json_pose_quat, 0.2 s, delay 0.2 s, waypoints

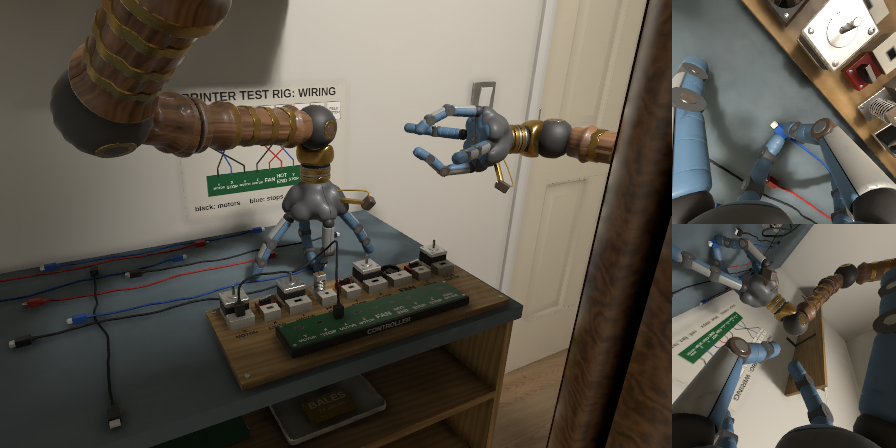R 582 -214 253, 33 94 0, 0 0 100, 23, tips 0 -21 179, 146 0 158, 0 22 179, -144 0 160. L 639 -1 6, 0 0 -100, -100 0 0, 6, tips 0 13 178, 130 0 169, 0 -13 178, -130 0 169. Base. Camera -176 386 451, 82 -44 -37, -47 -88 1
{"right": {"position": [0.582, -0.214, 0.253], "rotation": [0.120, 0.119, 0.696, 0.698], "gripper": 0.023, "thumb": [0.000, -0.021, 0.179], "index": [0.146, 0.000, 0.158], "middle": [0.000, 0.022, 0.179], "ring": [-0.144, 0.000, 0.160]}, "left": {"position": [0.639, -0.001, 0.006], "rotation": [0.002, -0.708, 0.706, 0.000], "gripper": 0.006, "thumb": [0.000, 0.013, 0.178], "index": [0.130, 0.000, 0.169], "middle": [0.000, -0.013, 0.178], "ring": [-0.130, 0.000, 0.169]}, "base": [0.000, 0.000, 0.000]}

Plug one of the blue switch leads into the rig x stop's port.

{"right": {"position": [0.583, -0.213, 0.252], "index": [0.146, 0.000, 0.157], "middle": [0.000, 0.022, 0.178], "ring": [-0.146, 0.000, 0.157]}, "left": {"position": [0.639, -0.001, 0.019], "rotation": [-0.001, -0.705, 0.709, -0.003], "gripper": 0.000, "thumb": [0.000, 0.003, 0.172], "index": [0.118, 0.000, 0.176], "middle": [0.000, 0.001, 0.170], "ring": [-0.120, 0.000, 0.175]}}
